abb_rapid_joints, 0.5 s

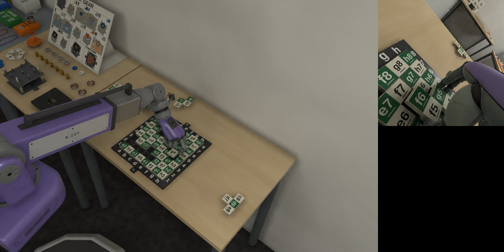R joints 13 74 93 -39 -83 93, 549 -234 842, -15 1 -99, -19 -98 2, 55, tips 15 11 122, 24 81 123, 7 81 123, -8 28 65, -17 31 56. Torso joints 702. Base. Camera -172 -684 1907, 59 32 -74, 50 -87 2
MoveAbsJ [13.1,73.7,92.8,-38.6,-82.7,93.0], vmax, fine, tool0;
g_MoveTo 54.7;
Set_thumb [15.1,11.4,122.3];
Set_index [23.5,81.0,123.1];
Set_middle [6.5,81.1,123.1];
Set_ring [-7.9,28.5,64.6];
Set_little [-16.8,30.8,56.4];
Set_torso [701.8];
Set_base [0.0,0.0,0.0];

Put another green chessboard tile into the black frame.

MoveAbsJ [13.6,73.3,94.4,-37.7,-82.3,92.9], vmax, fine, tool0;
g_MoveTo 40.2;
Set_thumb [15.6,23.7,120.7];
Set_index [22.9,74.9,122.9];
Set_middle [6.3,73.1,121.8];
Set_ring [-8.1,28.6,63.0];
Set_little [-16.3,30.8,57.2];
